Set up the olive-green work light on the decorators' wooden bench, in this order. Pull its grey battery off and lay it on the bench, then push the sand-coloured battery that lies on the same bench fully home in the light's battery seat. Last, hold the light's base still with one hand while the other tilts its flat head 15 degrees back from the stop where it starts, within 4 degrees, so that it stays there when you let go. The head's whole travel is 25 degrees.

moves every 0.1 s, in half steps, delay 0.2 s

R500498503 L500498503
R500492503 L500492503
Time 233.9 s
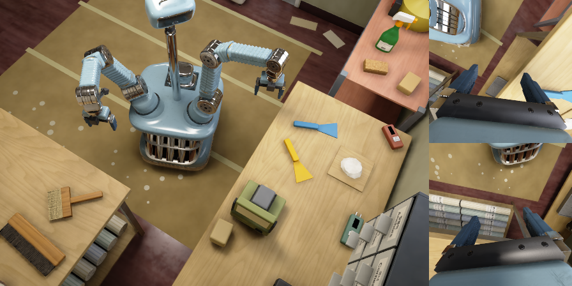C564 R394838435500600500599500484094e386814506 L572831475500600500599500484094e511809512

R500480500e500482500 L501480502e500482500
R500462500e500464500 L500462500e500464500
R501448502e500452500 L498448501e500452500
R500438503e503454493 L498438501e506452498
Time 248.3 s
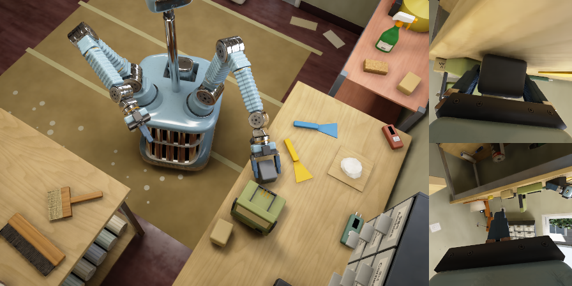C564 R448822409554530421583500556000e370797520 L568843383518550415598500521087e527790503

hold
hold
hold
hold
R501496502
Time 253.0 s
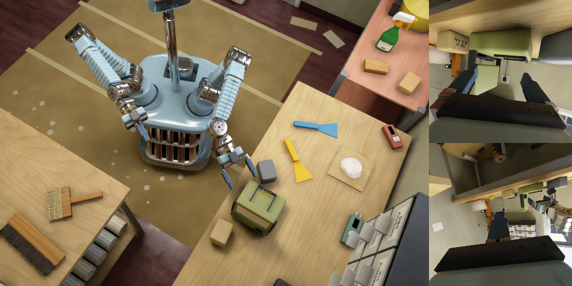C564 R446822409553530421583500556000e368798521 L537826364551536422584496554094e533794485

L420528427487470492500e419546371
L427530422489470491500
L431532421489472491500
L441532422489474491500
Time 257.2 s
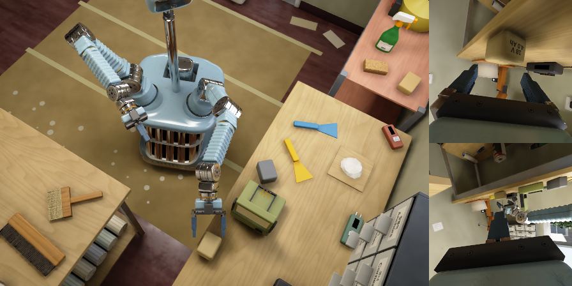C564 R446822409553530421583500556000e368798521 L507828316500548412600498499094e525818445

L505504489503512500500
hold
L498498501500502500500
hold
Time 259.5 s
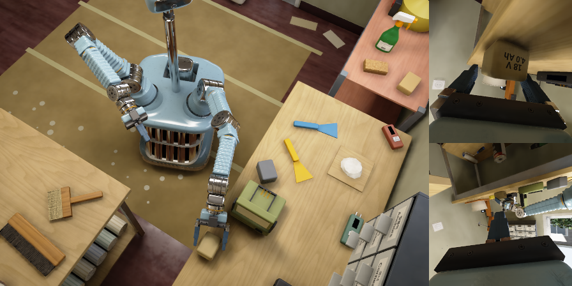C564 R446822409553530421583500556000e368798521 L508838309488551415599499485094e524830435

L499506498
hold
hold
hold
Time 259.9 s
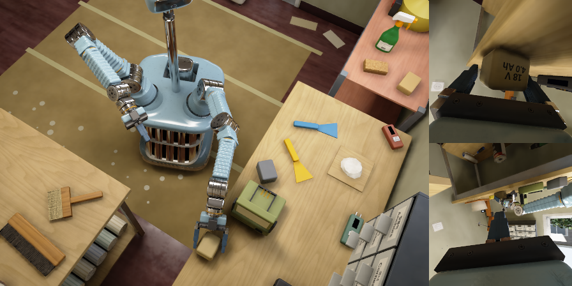C564 R446822409553531421583500556000e368798521 L508841307487552415599500485094e524833434

L498496501500500500460
L498496501500500500460
L498498501500500500460
L501498502500500500460
L502498503500500500490
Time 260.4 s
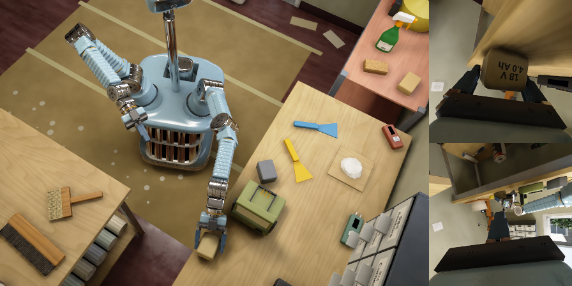C564 R446822409553530421583500556000e368798521 L507841307487552415599500485078e523833433

L502498503500500500490
L502498503500500500490
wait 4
L504492505
L503484508
L504474509
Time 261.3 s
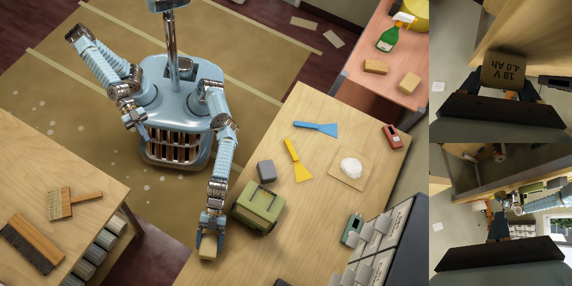C564 R446822409553530421583500556000e368798521 L507841307487552415599500485071e523833434

L501464512
L500468510
L499476508
L499484506
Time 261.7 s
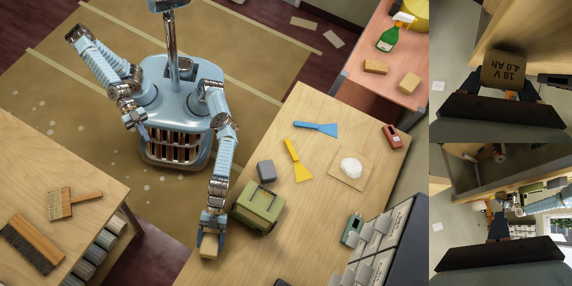C564 R446822409553531421583500556000e368798521 L508838308487552416599500485071e523832434

hold
hold
hold
L496490515
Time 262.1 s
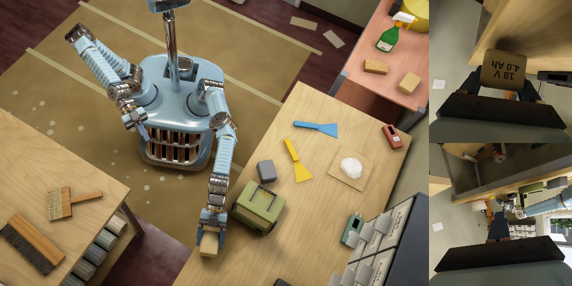C564 R446822409553531421583500556000e368798521 L508836309487552416599500485071e522831434

L489486530
L482478557e557440555
L474476580e558426574
L478470602e552416593
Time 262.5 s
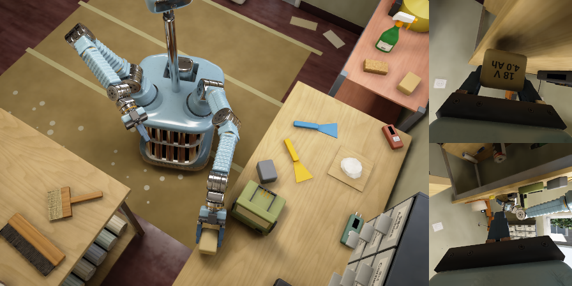C564 R446822409553530421583500556000e368798521 L507835312487552415599500485071e525828437

L486470614e539418602
L499470619500502500500e537424609
L514470618500504500500
L530468614498508501500
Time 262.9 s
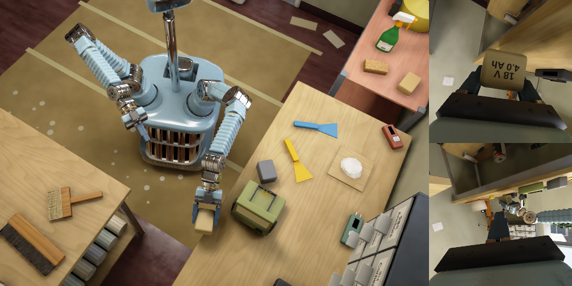C564 R446822409553531421583500556000e368798521 L503830334487551415599500485071e537809460

L543468607498512501500
L556470595498516501500
L566470581500518500500
L580472563498518501500
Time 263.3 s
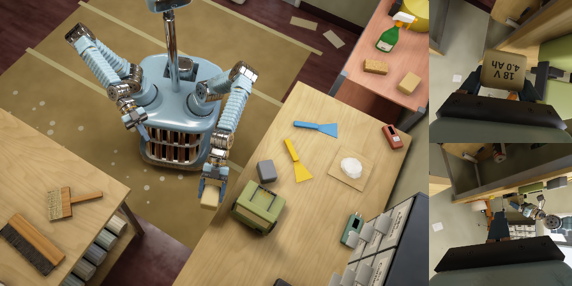C564 R446822409553530421583500556000e368798521 L509826353482550416598501479071e541800477

L594470548497518500500
L604470524496520501500
L608468503494520502500
L609474480495520504500
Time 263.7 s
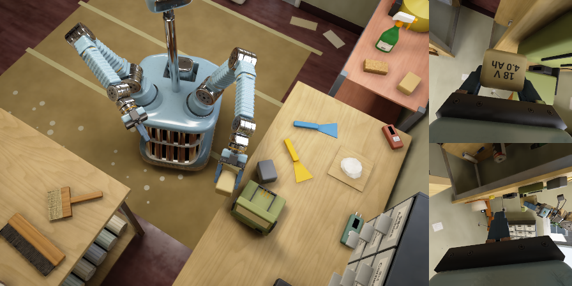C564 R446822410553530421583500556000e368798521 L528821365470550419594501466071e541795492

L607480464494518502500
L599492453496518501500
L587502450496514501500
L563512457497510502500
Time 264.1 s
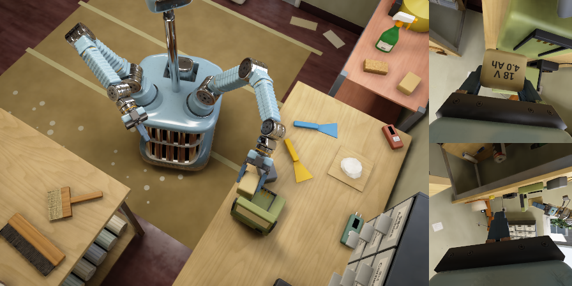C564 R446822409553531421583500556000e368798521 L546818360460548422589501455071e552803485

L540516466498506501500
L519512482
L504506492
L497500500497500500500
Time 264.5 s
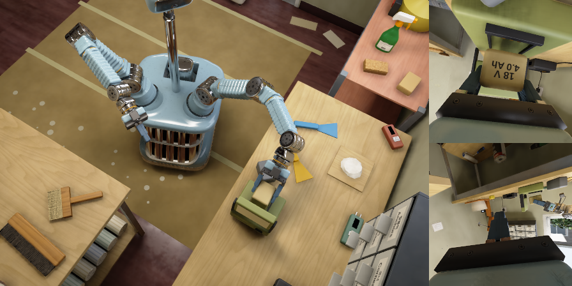C564 R446822409553531421583500556000e368798521 L558822352455547425586501449071e561816470

hold
hold
hold
hold
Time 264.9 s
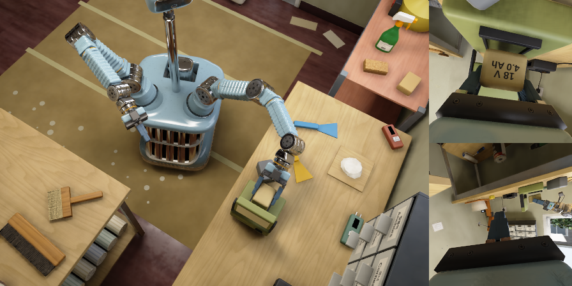C564 R446822409553531421583500556000e368798521 L558823351455547424586501449071e561818469

hold
hold
L498492504
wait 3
L498494501502500499500
L498496501503502498500
L498500501505502496500
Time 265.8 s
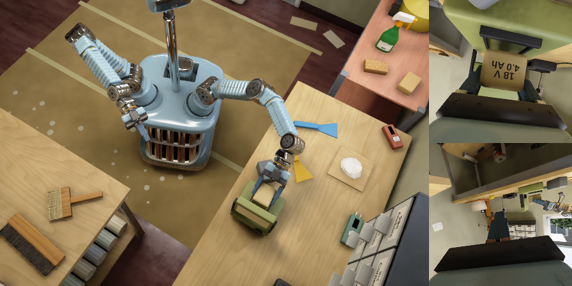C564 R446822409553531421583500556000e368798521 L558823351455547424586501449071e561818469

L498506501505502496500
L498512501503500498500
L497518502503500498500
L497520502
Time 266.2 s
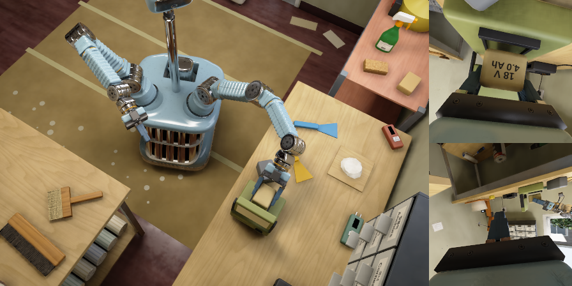C564 R446822409553531421583500556000e368798521 L558824351455551426585501448071e561818467

L500520503502500499500
L500522503
L498526501504500499500
L498532501
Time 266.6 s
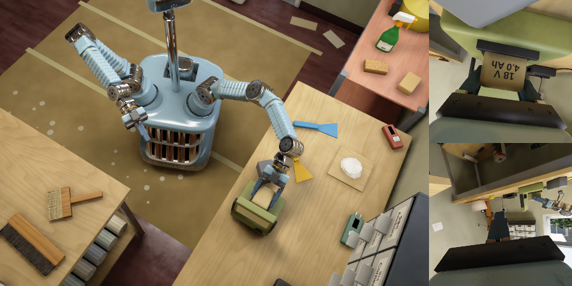C564 R446822410553530421583500556000e368798521 L557828351455551427586500448071e561818468

L497536500
L497528500504502499500
hold
L497518500
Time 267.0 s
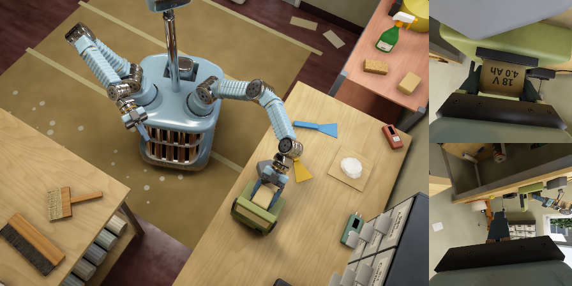C564 R446822410553530421583500556000e368797521 L557831351456552427586500449071e562818468

hold
hold
L499510498
L499504498501500502500
L498498501500500503500
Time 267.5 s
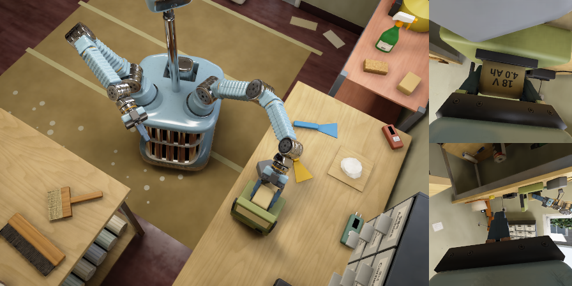C564 R446822410553530421583500556000e368798521 L557831351456553427586500448071e562819468

L498492501497500502500
L498488501
L498488501
hold
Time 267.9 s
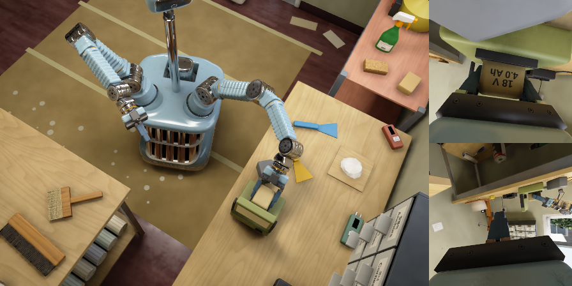C564 R446822409553531421583500556000e368798521 L558831351456552427586501448071e562819468

L498490501498500501500
hold
hold
hold
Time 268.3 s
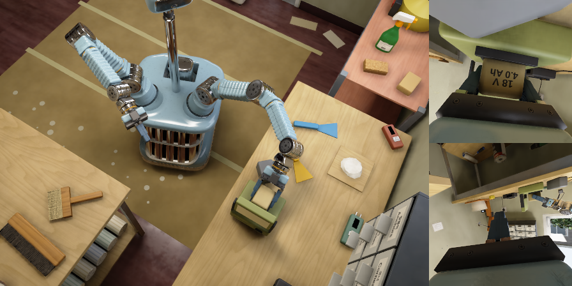C564 R446822409553531421583500556000e368798521 L558830351455552427585501448071e562819468

hold
L498496504
hold
L500498503
Le506508498
L498498501500500500516
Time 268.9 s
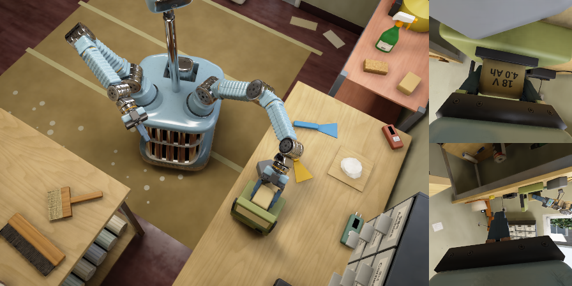C564 R446822409553531421583500556000e368798521 L557830351455552427585501448071e562819468

L498496501
L498490504
L501482504
L502468506
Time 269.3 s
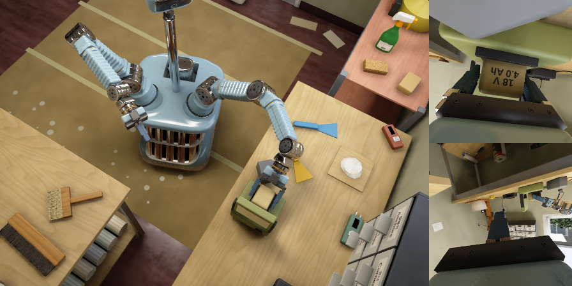C564 R446822409553530421583500556000e368798521 L557830351455552427585501448087e562819468

L503452508
L504440509
L501440509
L501448509500500500460
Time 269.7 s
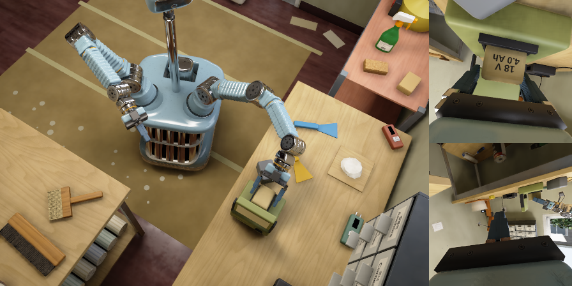C564 R446822409553531421583500556000e368798521 L558824352455552427585501448087e561819467

L500462507500500500460
L501474504500500500460
L498486501500500500460
L498492501499500498460
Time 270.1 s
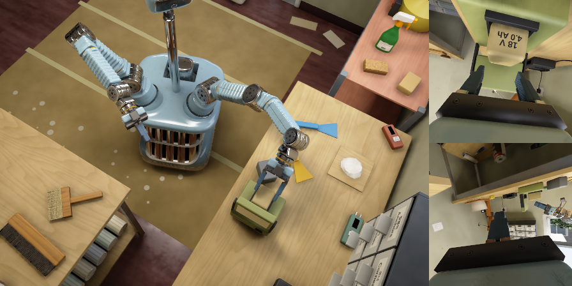C564 R446822409553531421583500556000e368798521 L559815353455552427585501448062e558819462

L497496502499500498460
hold
L498498501
L497502500
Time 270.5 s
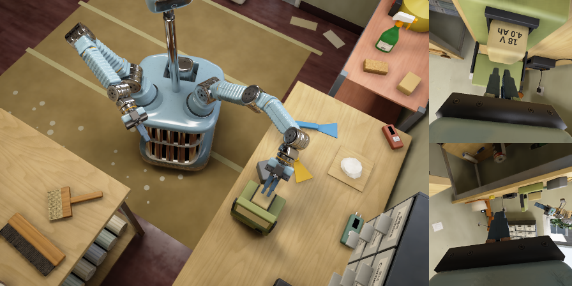C564 R446822409553531421583500556000e368798521 L559815353455552427585501448004e557819461

L495508496
L494514495
L494520495
L495524496
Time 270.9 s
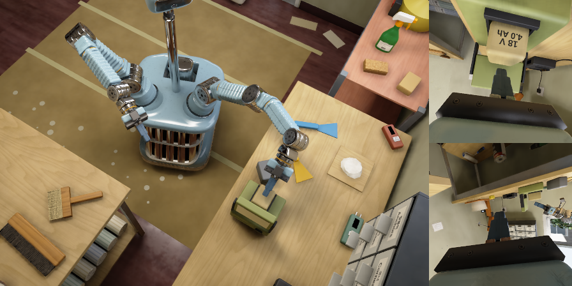C564 R446822409553531421583500556000e368798521 L558816352455552427586501448000e557819462

L496524498
L497522500
L500530497
L500538497
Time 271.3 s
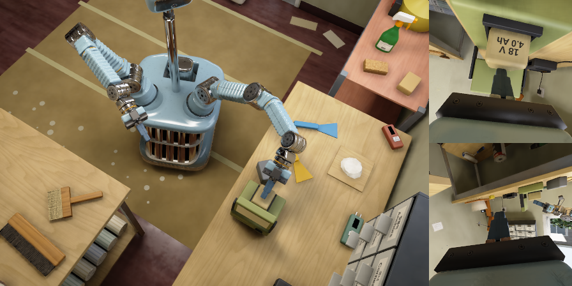C564 R446822410553530421583500556000e368798521 L557819351455550426586500448000e559819465

L502540496
L505542496
L506542495
hold
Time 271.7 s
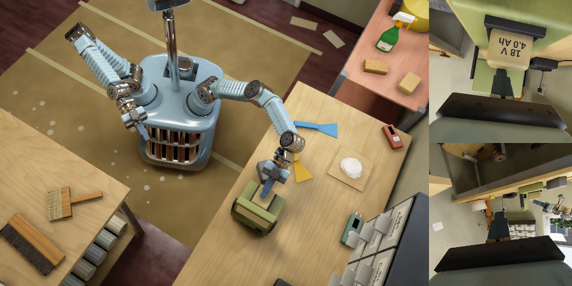C564 R446822410553530421583500556000e368797521 L557820351455548425586499448000e560818466

L502502496500500500510
L503502498500500500505
R502498499
hold
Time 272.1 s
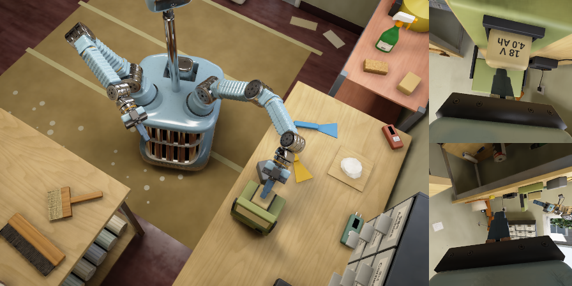C564 R446822410553530421583500556000e368798521 L557819351455547424586499448006e560818467

hold
L500496503506500498500
L501490502508500497540
L500482500508500497540
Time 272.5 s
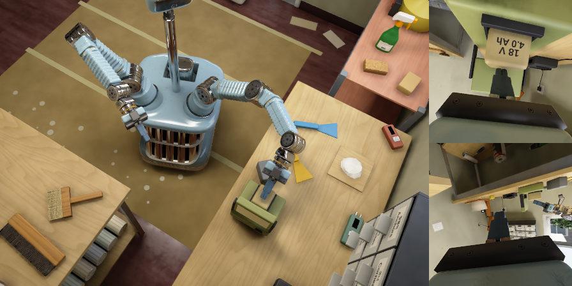C564 R446822409553530421583500556000e368798520 L557819351455547424586499448000e560818467

L501478502506500495540
L500480503505500496540
L500488503503500498540
L500492503502500499540
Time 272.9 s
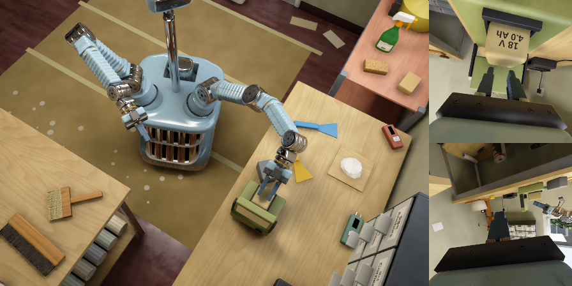C564 R446822409553531421583500556000e368798521 L558817351456552427586500448038e557819462

L497494502500500500526
L497498502
L498502501
L498508501
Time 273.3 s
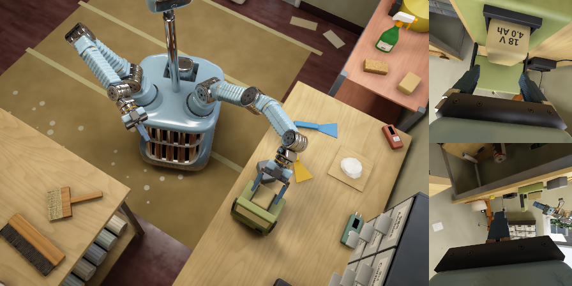C564 R446822409553531421583500556000e368798521 L558816351456553428586500448086e556820460

L497518502
L498530504
L497538502
L496538501
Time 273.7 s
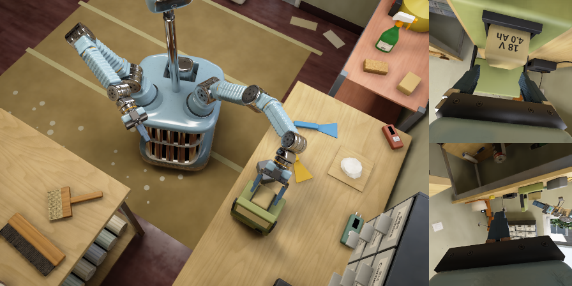C564 R446822409553531421583500556000e368798521 L558819351456553427586500448086e557820462

L494534499
L497526500
L497520500
hold
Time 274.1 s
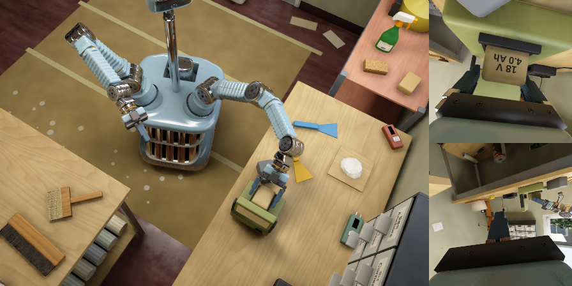C564 R446822409553531421583500556000e368798521 L557827350456553427586500448086e560819466

hold
hold
L500496503500500500460
L498498501500500500460
L498498501500500500460
